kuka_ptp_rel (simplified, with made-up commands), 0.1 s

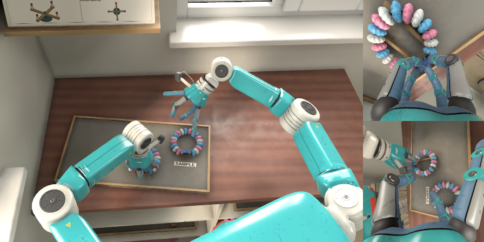R joints 75 36 -45 72 108 -77 130, 552 -48 188, -7 73 -68, 7 -68 -73, 40, tips 0 -27 123, 96 0 108, 0 27 123, -92 0 112. L joints 85 40 -76 92 -91 85 -50, 482 116 57, 1 0 -100, -49 -87 0, 25, tips 0 20 122, 10 0 122, 0 -19 122, -11 0 122. Torso joints 368. Base. Camera -18 250 1080, 50 -28 -82, -43 -90 4

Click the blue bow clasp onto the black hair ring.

R: GRIP(40.6)
L: GRIP(11.7)
L: SET_thumb({thumb_x 0.0, thumb_y 4.5, thumb_z 1.5})
L: SET_index({index_x 5.5, index_y 0.0, index_z 2.5})
L: SET_middle({middle_x 0.0, middle_y -6.5, middle_z 2.5})
L: SET_ring({ring_x -5.6, ring_y 0.0, ring_z 2.5})
